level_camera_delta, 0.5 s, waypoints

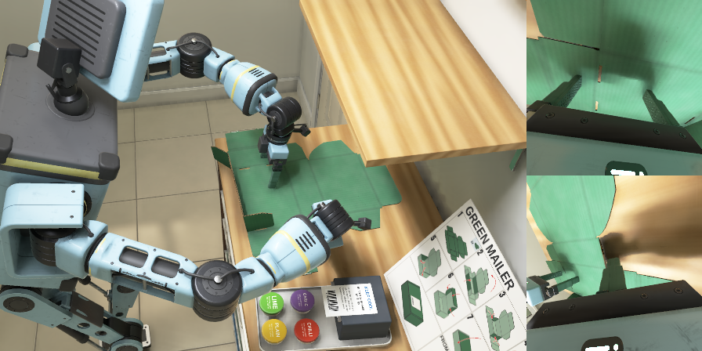R 165 1146 878, 0 84 54, 23 52 -82, 0. L 28 1171 1110, -18 98 -3, 18 0 -98, 110. Base. Camera 1188, 1 73 68, 100 -1 0

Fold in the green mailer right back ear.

R487483565499500498500 L497514500500501502501 B500500500
